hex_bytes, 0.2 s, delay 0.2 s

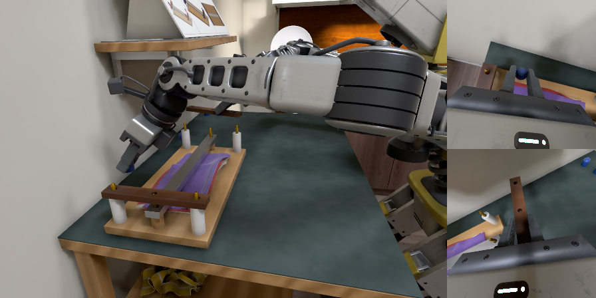R -13 219 835, -67 64 38, 49 0 87, 27. L -198 233 493, -60 79 11, 18 0 98, 23. Base. Camera 342, -1 39 92, 100 3 0

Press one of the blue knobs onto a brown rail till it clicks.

7BB6D87A78BB7FF75CFF282A7177CC892802741FF3800800800
